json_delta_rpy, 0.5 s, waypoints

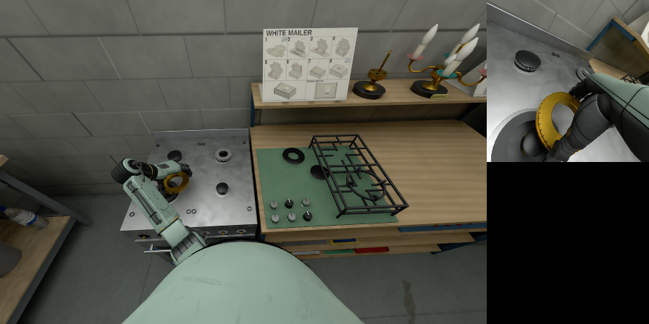R 577 319 948, 1 -2 -100, 80 -60 2, 115, tips 19 -14 147, 27 127 148, 5 125 149, -16 121 146. Base. Head -1 50. Camera 107 -1 1641, 64 -1 -77, -2 -100 0

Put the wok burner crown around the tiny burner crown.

{"arm": {"position": {"x": -24.7, "y": 58.6, "z": -21.2}, "rotation": {"roll": 0.5, "pitch": 0.1, "yaw": -3.5}, "grip": 0.92, "thumb": {"thumb_x": 0.8, "thumb_y": 27.0, "thumb_z": 5.0}, "index": {"index_x": -0.8, "index_y": -18.2, "index_z": 4.3}, "middle": {"middle_x": 0.1, "middle_y": -8.7, "middle_z": 0.9}, "ring": {"ring_x": 0.0, "ring_y": 0.1, "ring_z": 0.1}}}
